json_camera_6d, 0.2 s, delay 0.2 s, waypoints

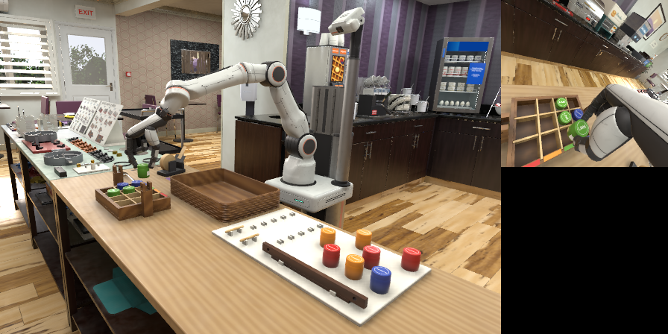R -403 -13 1275, -3 97 25, -100 -4 6, 21, tips 21 37 176, 22 95 178, 9 64 89, -14 61 80, -31 59 72. Base. Camera 1248, 3 -97 -25
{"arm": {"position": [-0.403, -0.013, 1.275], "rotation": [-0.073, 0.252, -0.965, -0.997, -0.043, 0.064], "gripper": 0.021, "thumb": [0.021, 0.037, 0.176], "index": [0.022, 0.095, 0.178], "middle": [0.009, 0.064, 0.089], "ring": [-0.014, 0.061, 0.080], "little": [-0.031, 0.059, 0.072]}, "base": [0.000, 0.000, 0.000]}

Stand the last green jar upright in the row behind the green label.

{"arm": {"position": [-0.409, 0.008, 1.284], "rotation": [-0.082, 0.251, -0.965, -0.996, -0.052, 0.071], "gripper": 0.006, "thumb": [0.022, 0.051, 0.173], "index": [0.024, 0.082, 0.175], "middle": [0.009, 0.064, 0.089], "ring": [-0.015, 0.061, 0.079], "little": [-0.030, 0.059, 0.073]}, "base": [0.000, 0.000, 0.000]}
